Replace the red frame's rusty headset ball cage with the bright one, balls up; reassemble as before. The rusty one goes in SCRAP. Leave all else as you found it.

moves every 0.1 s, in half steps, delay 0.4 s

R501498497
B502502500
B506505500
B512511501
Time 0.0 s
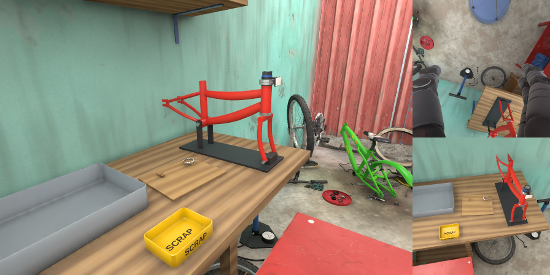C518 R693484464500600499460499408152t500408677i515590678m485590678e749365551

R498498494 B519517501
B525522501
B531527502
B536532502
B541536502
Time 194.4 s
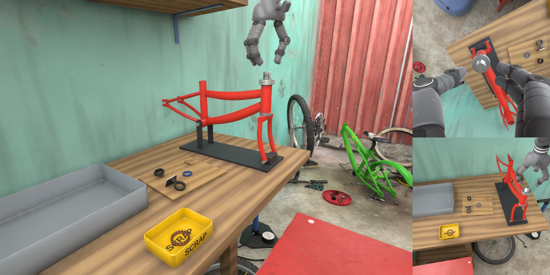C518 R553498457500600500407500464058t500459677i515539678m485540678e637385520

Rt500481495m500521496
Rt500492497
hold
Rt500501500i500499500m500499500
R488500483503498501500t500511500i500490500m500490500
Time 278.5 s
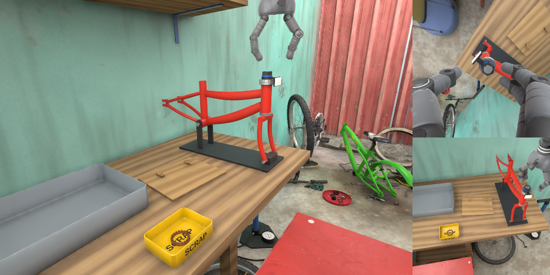C518 R558494453499600500400499506077t500449677i515549679m485549678e640379518

R522478480501444497500
R513486486499462498500e510490498
R508492492500482500500
R505496496500496500500
hold
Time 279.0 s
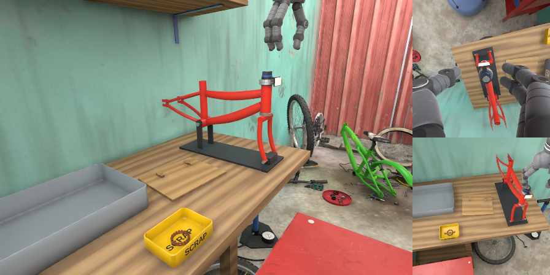C518 R566487447500600501419500441079t500448676i515550678m485550678e645372516

hold
hold
hold
R498496496
R498496494
hold
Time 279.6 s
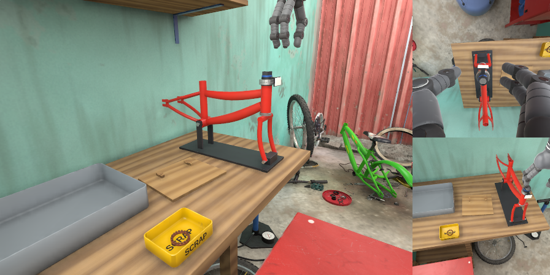C518 R567486446500600500427500431079t500448676i515550678m485550678e647370515

hold
hold
hold
hold
hold
hold
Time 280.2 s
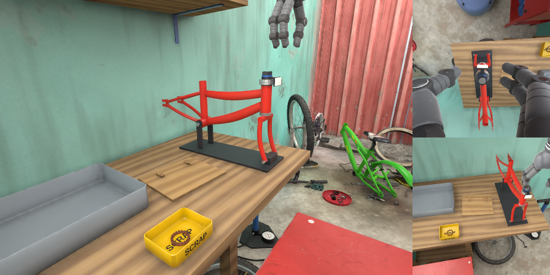C518 R567486446500600500427500432079t500448676i515550678m485550678e646370515

hold
hold
hold
hold
hold
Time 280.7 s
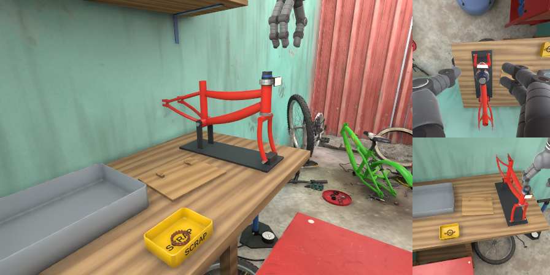C518 R567486446500600500427500432079t500448676i515550678m485550678e646370515

hold
hold
hold
hold
hold
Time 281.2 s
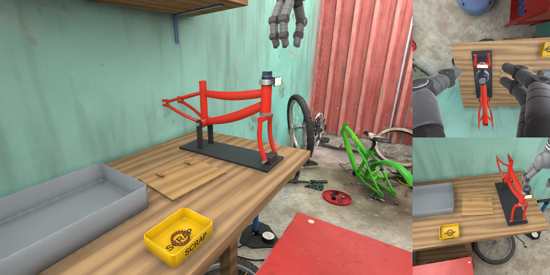C518 R567486446500600500427500432079t500448676i515550678m485550678e646370515

done
